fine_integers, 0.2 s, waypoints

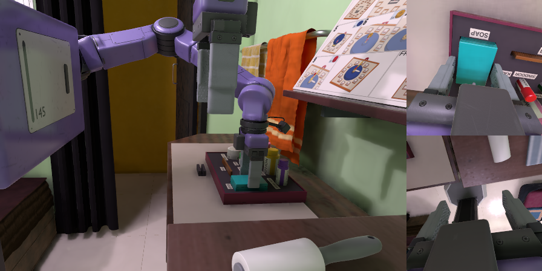R 390 -167 297, 0 0 -100, 0 -100 0, 94. L 546 103 65, 0 1 -100, 1 100 1, 64. Base. Camera 331 -499 333, 14 96 -25, 99 -14 4
38994,-16724,29735,-31404,-24,-16,9400,54583,10324,6549,188,31398,113,6421,0,0,0

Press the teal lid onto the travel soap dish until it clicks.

38965,-16778,29732,-31404,-24,-20,9400,51611,10732,13549,219,31432,54,6422,31,-3,-12
